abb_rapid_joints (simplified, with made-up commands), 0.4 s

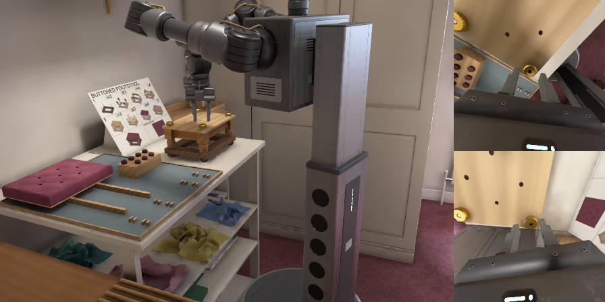R joints 107 -1 -130 71 -56 28 -140, 609 -79 177, 0 0 -100, 83 56 0, 41. L joints 105 13 -111 123 -68 3 146, 408 98 179, 0 0 -100, -79 -61 0, 41. Torso joints 776. Base. Camera -684 1167 575, 63 -70 -33, -75 -66 -3
T_ROB_R: MoveAbsJ [107.0,-1.0,-130.0,71.1,-56.3,28.4,-139.5], v10, fine, tool0;
T_ROB_R: g_MoveTo 40.6;
T_ROB_L: MoveAbsJ [105.4,12.7,-110.6,122.9,-67.7,3.4,145.7], v10, fine, tool0;
T_ROB_L: g_MoveTo 40.9;
Set_torso [776.2];
Set_base [0.0,0.0,0.0];

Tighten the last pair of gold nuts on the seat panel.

T_ROB_R: MoveAbsJ [106.9,-1.6,-131.2,70.4,-55.2,29.1,-143.3], v20, fine, tool0;
T_ROB_L: MoveAbsJ [104.7,12.7,-110.5,122.9,-67.9,3.2,149.5], v10, fine, tool0;
